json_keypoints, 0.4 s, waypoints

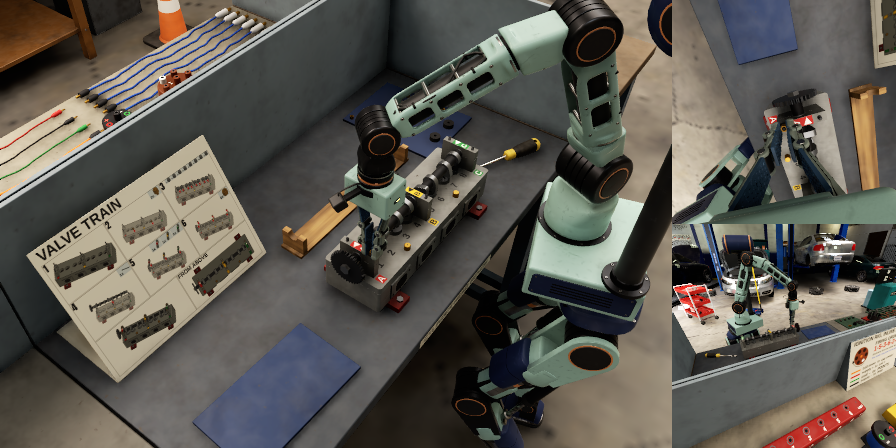R 394 258 169, -1 0 -100, 95 -32 -1, 10. Base. Camera 159 1109 1140, 24 -65 -72, -94 -34 0
{"arm": {"points": [395.3, 258.4, 289.4, 380.0, 262.8, 169.6, 408.5, 253.1, 169.3]}, "base": [0.0, 0.0, 0.000]}

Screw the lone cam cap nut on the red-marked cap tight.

{"arm": {"points": [395.8, 258.0, 290.0, 373.9, 264.5, 170.2, 414.6, 250.9, 169.7]}, "base": [-0.1, 0.2, 0.000]}
